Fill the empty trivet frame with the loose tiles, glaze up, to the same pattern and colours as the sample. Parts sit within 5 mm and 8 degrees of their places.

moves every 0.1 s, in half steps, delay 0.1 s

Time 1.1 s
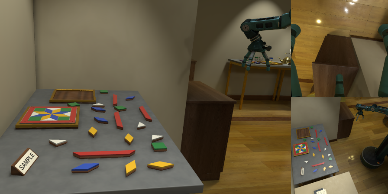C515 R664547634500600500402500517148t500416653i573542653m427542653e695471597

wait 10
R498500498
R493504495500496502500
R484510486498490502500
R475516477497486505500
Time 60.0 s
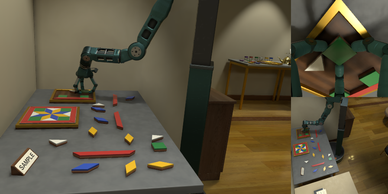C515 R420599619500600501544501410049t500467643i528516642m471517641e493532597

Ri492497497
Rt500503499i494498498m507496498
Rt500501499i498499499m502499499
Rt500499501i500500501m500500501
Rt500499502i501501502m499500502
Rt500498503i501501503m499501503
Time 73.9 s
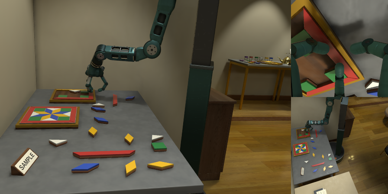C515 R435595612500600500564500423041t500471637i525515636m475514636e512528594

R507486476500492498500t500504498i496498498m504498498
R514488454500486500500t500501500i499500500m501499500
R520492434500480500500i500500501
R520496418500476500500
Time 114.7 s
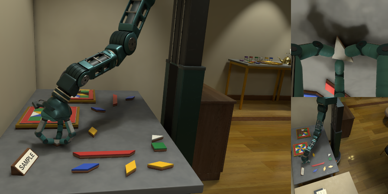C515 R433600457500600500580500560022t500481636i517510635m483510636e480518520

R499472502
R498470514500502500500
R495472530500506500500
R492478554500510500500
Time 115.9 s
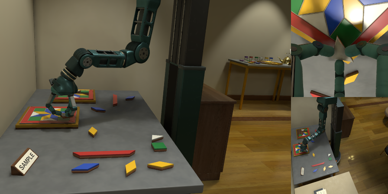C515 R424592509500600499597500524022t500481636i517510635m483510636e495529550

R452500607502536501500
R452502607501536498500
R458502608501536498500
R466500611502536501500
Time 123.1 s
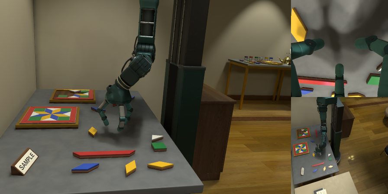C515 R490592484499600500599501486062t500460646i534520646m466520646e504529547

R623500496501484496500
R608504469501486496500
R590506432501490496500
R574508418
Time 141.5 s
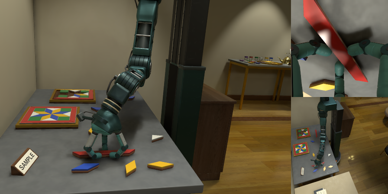C515 R476601442500600500575500567030t500476635i521512635m481511635e498541519

R499470502
R494470513500504500500t500503498i493496496m505497497
R487474527500510500500
R476480551500518500500
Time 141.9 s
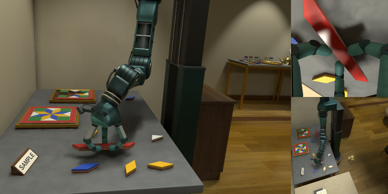C515 R474595446500600500578500563029t500477634i521512635m481511634e498542521

R466486575500528500500
R458494596500538500500
R454498607500546500500
R456500614502550501500
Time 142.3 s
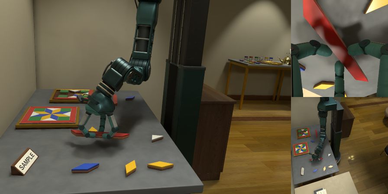C515 R466594464500600499591500541029t500477634i521512635m481511634e498547535

R457500612502554501500
R456500602502558501500
R454500588500562500500
R453498571498562499500
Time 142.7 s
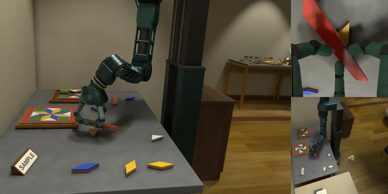C515 R456594487500600498600500498029t500477634i521512635m481511634e499549547

R451496556497562501500
R448490545492564504500
R448486538487562507500
R449482537485562508500
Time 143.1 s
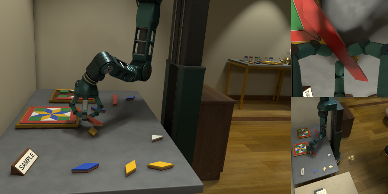C515 R445592498496600492588500452029t500477634i521512635m481511634e498549547

R450482535482562509500
R449480530478562510500
R447478528476560509500
R447476528474560511500
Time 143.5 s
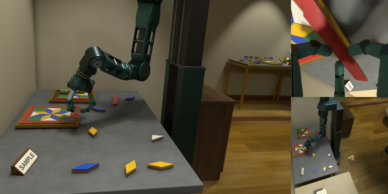C515 R433587504483597481556493418029t500477634i521512635m481511634e496549548

R449476528472560510500
R447476528469560511500
R444476527469558513500
R447478530469558511500
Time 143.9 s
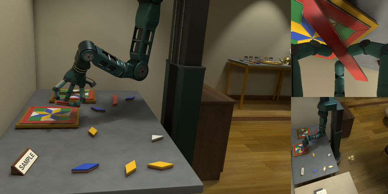C515 R421582510464588471516475404029t500477634i521512635m481511634e493549548

R452482533468556509500
R459484538469554505500
R464486543472554504500
R466488544472554504500
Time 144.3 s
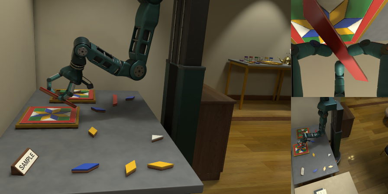C515 R410578520445578471474451417029t500477634i521512635m481511634e491549550

R466490542470554503500
R467490544470552503500
R471492546470552503500
R475492547470550503500
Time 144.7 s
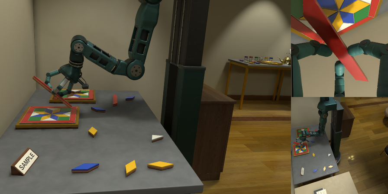C515 R402576530433571478447433447029t500477634i521512635m481511634e490549551

R478494550470550501500
R482496551469550499500
R487496550469548499500
R492498552470548497500
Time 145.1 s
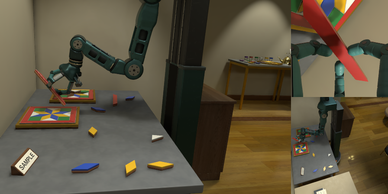C515 R399575540427567487435426482029t500477634i521512635m481511634e489549554

R499502552471550493500
R502502553471550493500
R502502553473550494500
R504504554473550494500
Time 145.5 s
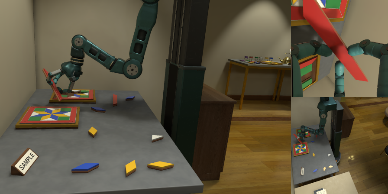C515 R399576553429570502433431529029t500477634i521512635m481511634e489549556

R507504552471550493500
R516506551471550491500
R522510551471550487500
R524512551471552487500
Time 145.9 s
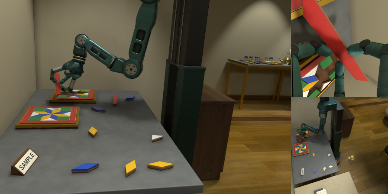C515 R403578565437577511447447567029t500477634i521512635m481511634e490549558

R522510551472554489500
R525512548473554487500
R528514546473554487500
R531514547473556487500
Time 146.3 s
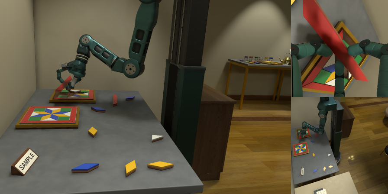C515 R409581576451586517478469592029t500477634i521512635m481511634e491549560

R533516548474558483500
R526520550474558482500
R516524557472558481500
R497524570474558482500
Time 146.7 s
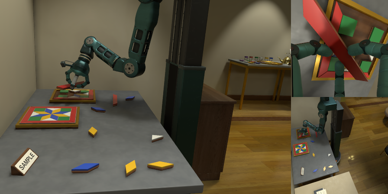C515 R414585586469594516513487598029t500477634i521512635m481511634e489548564

R481520580478556483500
R481520582481554481500
R483522581481550481500
R481520580484544485500
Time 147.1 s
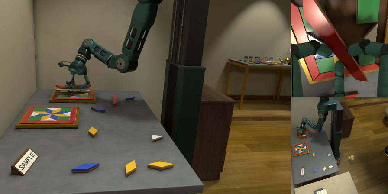C515 R411591604489599508551499586029t500477634i521512635m481511634e479544575

R476518583487540488500
R475516580490534491500
R476514570494526492500
R483510549495518494500
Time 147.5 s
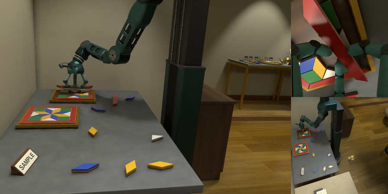C515 R406595621499600501571500570029t500477634i521512635m482511634e468535588

R491506529497510497500
R496502511500504500500
hold
hold
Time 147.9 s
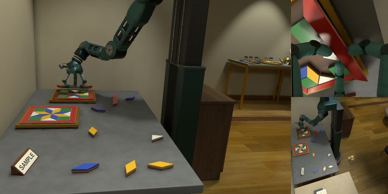C515 R405595625500600500575500566029t500477634i521512635m482511634e466533591

R501502498500502500500
R498506499500504500500
R498510499
R500510500
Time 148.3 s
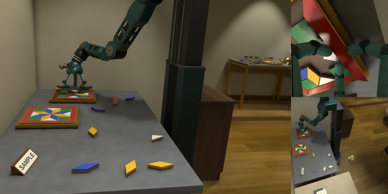C515 R405597625500600500576500565029t500477634i521512635m482511634e466533591

R501506498
R501502496
R501502496
R501502498
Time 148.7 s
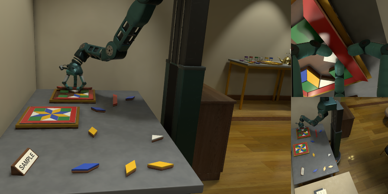C515 R405598624500600500576500565029t500477634i521512635m482511634e466533591

R499502497
hold
R500500500500502500500
hold
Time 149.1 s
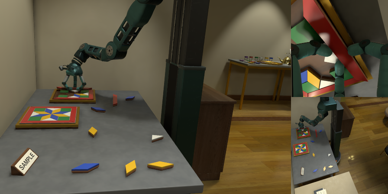C515 R405598624500600500576500565029t500477634i521512635m482511634e466533591

R502500501500500500500
hold
Rt500502499
Rt500501500i496497498m502499499
Rt500496502i501500500m497502501
Rt500493502i504502501m493504502
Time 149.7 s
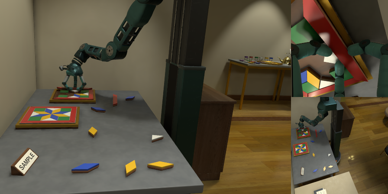C515 R405598624500600500576500565030t500477635i522512635m481511635e466533591

Rt500493502i504502501m493504502
Ri504502501
Rt500497501
Ri498499499m501499499
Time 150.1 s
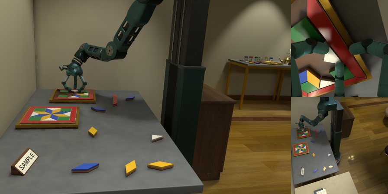C515 R405598624500600500576500565042t500470636i526515636m475515636e466533591

Rt500501500i495497498m505497498
Rt500503499i493496496m507496496
Rt500501500i502501501m498501501
hold
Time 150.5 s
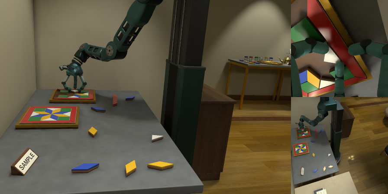C515 R405598624500600500576500565035t500471636i521512634m479512634e466533591

hold
R500484500t500496501i504502501m496502501
R501470498t500496500m497502500
R511474493
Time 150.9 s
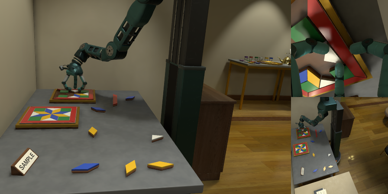C515 R405595624500600500576500565046t500468637i527515637m473515636e467533590

R525484487500502500500
R547492477500506500500t500501500
R569496467500510500500t500501500
R588498458500512500500
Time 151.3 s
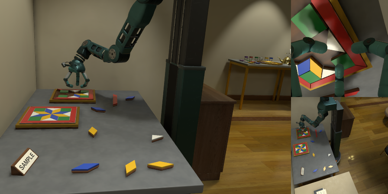C515 R415593619500600500579500561047t500468636i527516637m472516636e476540583

R600498454498514499500
R605500453498518499500
R602502460501522498500
R594502494501532498500
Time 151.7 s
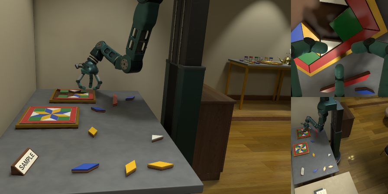C515 R434593610499600500585501552047t500468636i527516637m472516636e494548568

R585502524499540497500
R587506502499538497500
R591512463501532498500
R582518444503526499500
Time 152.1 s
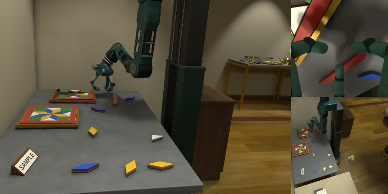C515 R454594609500600499596500527047t500468636i527516637m472516636e504550555

R568522443501522498500
R547520458500516500500
R526516477500510500500
R511510491
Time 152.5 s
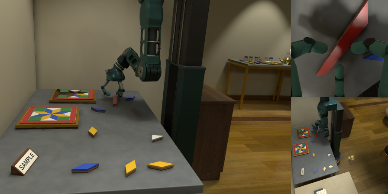C515 R467598599499600500599501512047t500468636i527516637m472516636e510548540

hold
hold
hold
R501504498
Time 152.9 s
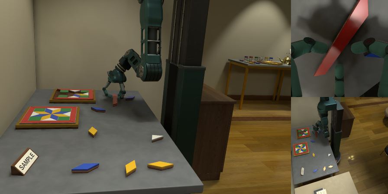C515 R468598598500600500599500511047t500468636i527516637m472516636e510548539

R499510497
R498516499
R500520500
R500516500
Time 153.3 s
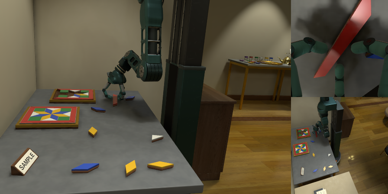C515 R468602598500600500599500511047t500468636i527516637m472516636e510548539

R500510500
hold
hold
hold
